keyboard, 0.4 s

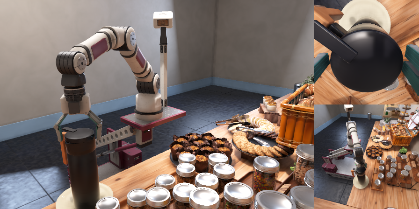R -258 346 754, 0 100 -1, 99 0 16, 110. Camera 608, 0 30 95, 100 1 0

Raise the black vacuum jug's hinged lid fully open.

> r14 e2
